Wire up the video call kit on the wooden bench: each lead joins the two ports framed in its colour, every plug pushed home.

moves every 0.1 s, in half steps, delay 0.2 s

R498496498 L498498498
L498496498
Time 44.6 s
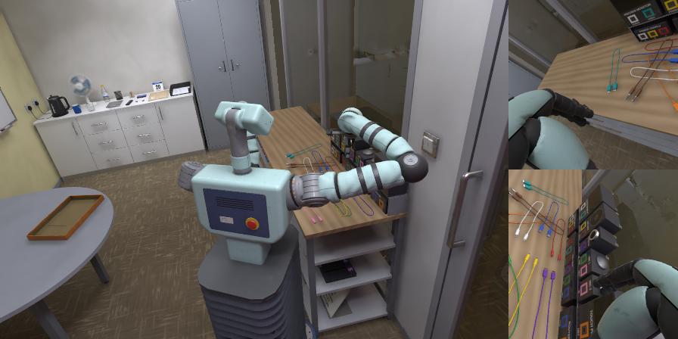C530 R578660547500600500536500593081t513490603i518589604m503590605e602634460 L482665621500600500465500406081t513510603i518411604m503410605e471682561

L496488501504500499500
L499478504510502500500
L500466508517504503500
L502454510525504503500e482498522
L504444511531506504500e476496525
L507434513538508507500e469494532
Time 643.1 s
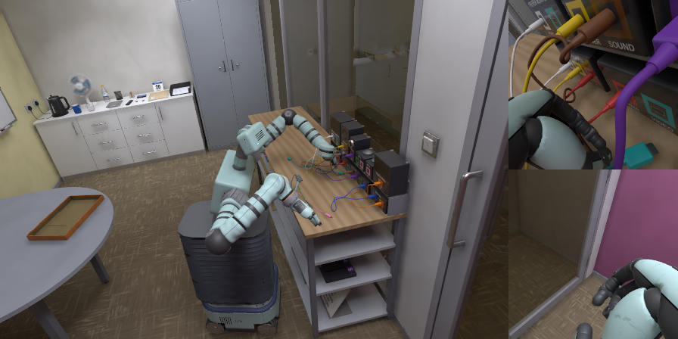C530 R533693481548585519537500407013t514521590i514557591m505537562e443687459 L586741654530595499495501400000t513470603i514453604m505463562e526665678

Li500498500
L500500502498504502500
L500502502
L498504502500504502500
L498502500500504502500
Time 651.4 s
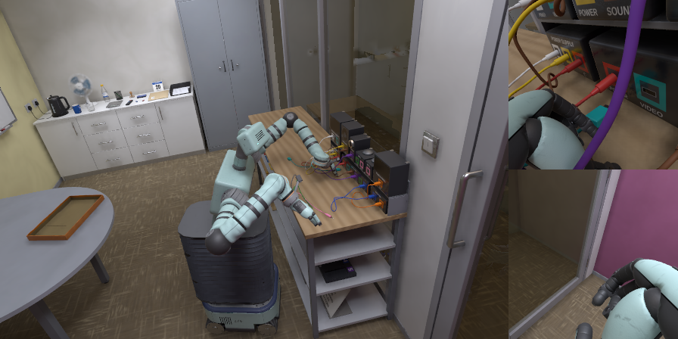C530 R533693481548585519537500407013t514521590i514557591m505537562e443687459 L587750653545589496491500400019t513483605i513439605m505464562e527670680

L508500499501500506500t501501500
L504502499t501501500
hold
L500502502
hold
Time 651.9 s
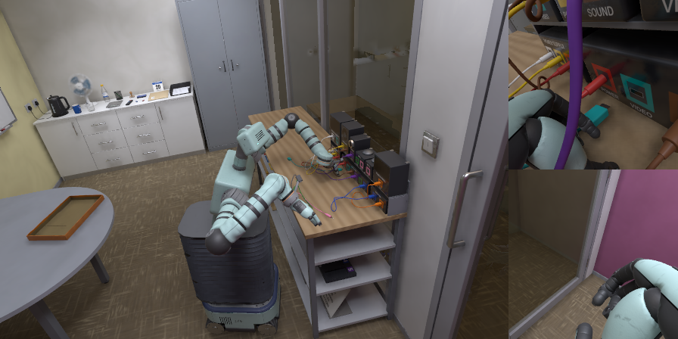C530 R533693481548585519537500407013t514521590i514557591m505537562e443687459 L589750653541591497491501400018t512481604i513439605m505464562e529671678

Lt501502500
L500502502500500500500
L498498502500498498500
L498490502500496492500t500503500
L498484500500494488500
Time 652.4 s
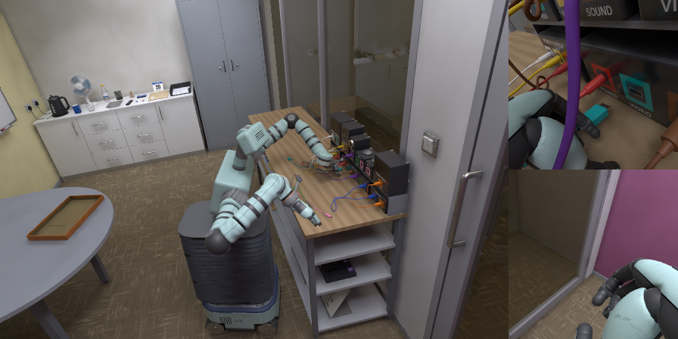C530 R533693481548585520537500407013t514521590i514557591m505537562e444687459 L589751652541591496490500400018t513481604i513439605m505464562e529671678

L496482499498494488500t499500500
L496482501500494488500t500499500
L496484501500494490500
L498488500500496492500
hold
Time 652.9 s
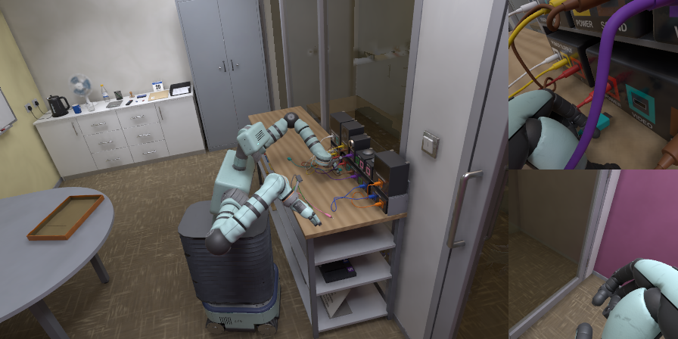C530 R533693481548585519537500407013t514521590i514557591m505537562e443687459 L590747652549587498496500400020t513483604i513439605m505464562e528670678

hold
hold
hold
L496496513498498500500
L496496523498496498500
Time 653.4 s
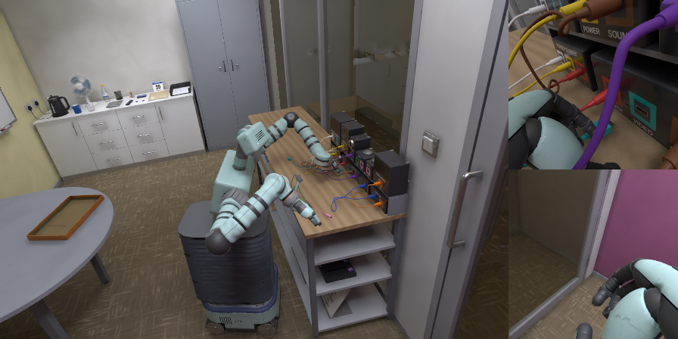C530 R533693481548585519537500407013t514521590i514557591m505537562e443687459 L590746652552585499497501400019t513483604i513439605m505464562e528669677

L497498527500496498500
L497498529500496498500
L499498527
L498500523500498498500
L499506516500496498500
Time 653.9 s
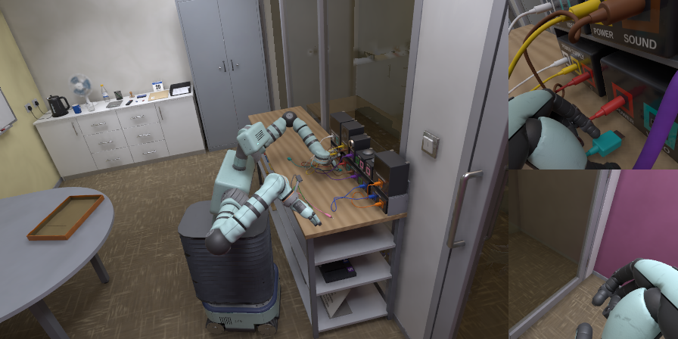C530 R533693481548585520537500407013t514521590i514557591m505537562e443687459 L589746658553585500500500400019t513483604i513439605m505464562e526669681

L501512508
L501516504500498500500i499496500
L502516502
L504510497498498502500i498495500
L502504491
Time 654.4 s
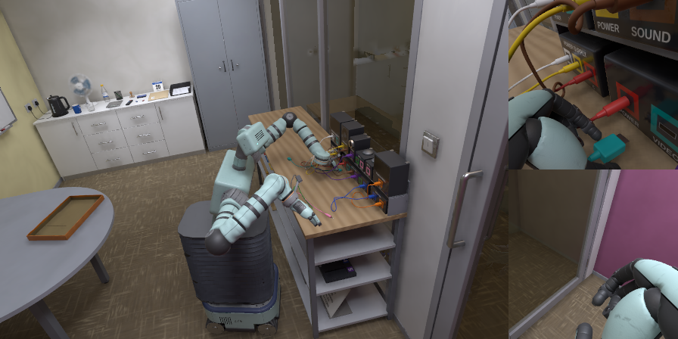C530 R532693480548585520537500407013t514521590i514557591m505537562e443687459 L590749661554584501503500400018t513483604i513442605m505464562e526671682

L501500486499500504500i499496500
L503498483i500497501
L505496483499500504500i500499501
L503498481499500506500
L501496482i501503500
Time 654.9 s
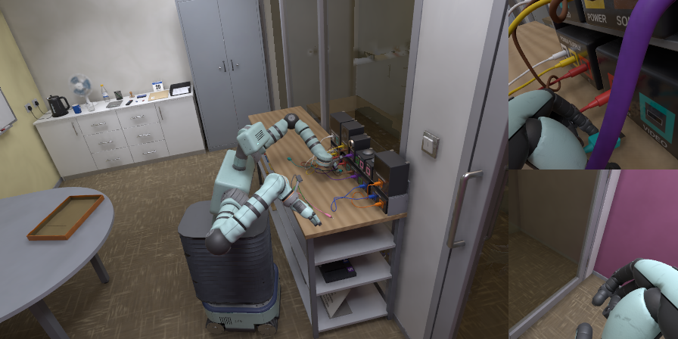C530 R533693481548585519537500407013t514521590i514557591m505537562e444687459 L591750657551586502504500400020t513483604i512436606m505464562e528672679

L501496484501500504500
L500496492499498506500
L498498500499494504500
L497498505500496502500
hold
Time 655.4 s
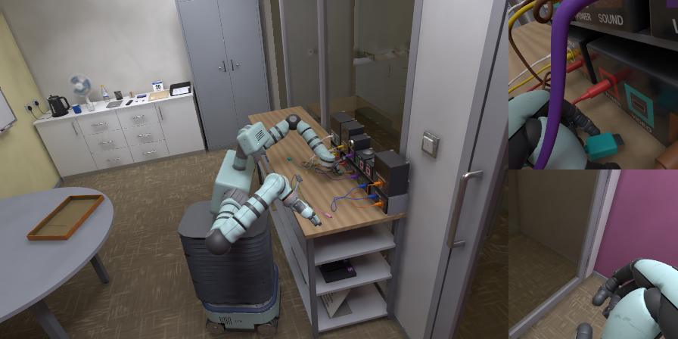C530 R533693481548585519537500407013t514521590i514557591m505537562e443687459 L591750653547588502505500400019t513483604i513438606m505464562e530672675

hold
hold
L495498505499506504500i500503499
L493498507497512507500t501489498i501513497m500500499
L492498510497514507500t500498500i500503500m500499500
L492498510497514507500t500491498i500508498
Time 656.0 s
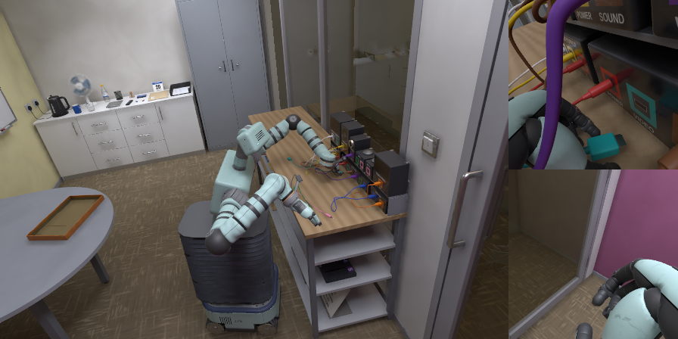C530 R533693480548585520537500407013t514521590i514557591m505537562e443687459 L591750654545589502504500400019t513483604i513439606m505464562e530672675

L495498507499510504500t499503501i499496501m500500501
hold
Li499495501
Li500498500
L496496501500498500500t500497500i500503500
